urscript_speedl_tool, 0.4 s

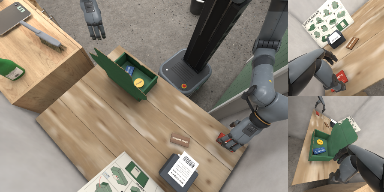R -216 546 520, -7 100 0, 25 1 -97, 40, tips 17 19 123, 26 75 125, 6 75 125, -15 75 121. L 349 667 62, 0 100 0, 65 -1 76, 74, tips 17 -2 124, 28 -92 125, 6 -92 124, -17 -92 121. Base. Camera 754, -2 94 34, 100 2 0

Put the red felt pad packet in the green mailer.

speedl(in_tool([0.000, 0.000, 0.000, 0.00, 0.00, 0.00]), a=5) # right
rq_move(150) # right
set_thumb([0.000, 0.000, 0.000]) # right
set_index([0.000, 0.000, 0.000]) # right
set_middle([0.000, 0.000, 0.000]) # right
set_ring([0.000, 0.000, 0.000]) # right
speedl(in_tool([-0.080, -0.004, 0.035, 0.00, 0.01, -0.11]), a=5) # left
rq_move(59) # left
set_thumb([0.000, 0.000, 0.000]) # left
set_index([0.000, 0.000, 0.000]) # left
set_middle([0.000, 0.000, 0.000]) # left
set_ring([0.000, 0.000, 0.000]) # left
set_base([0.000, 0.000, 0.000])
